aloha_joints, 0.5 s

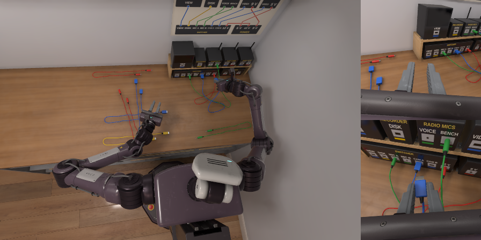R joints 33 42 -11 95 -69 -36 73, 642 -282 162, 67 22 -71, 31 -95 -1, 19. L joints 42 65 -86 134 37 -36 46, 500 101 187, 91 -36 -21, -37 -93 0, 21. Torso joints 641. Base. Camera 83 142 1149, 31 -16 -94, -12 -99 12
[0.732, 1.139, -1.507, 2.334, 0.650, -0.637, 0.811, 0.19, 0.569, 0.739, -0.186, 1.651, -1.210, -0.625, 1.269, 0.17, 0.641, 0.000, 0.000, 0.000]

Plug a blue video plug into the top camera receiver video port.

[0.732, 1.139, -1.507, 2.333, 0.649, -0.637, 0.812, 0.19, 0.680, 0.729, -0.223, 1.420, -1.060, -0.746, 1.248, 0.00, 0.641, 0.000, 0.000, 0.000]
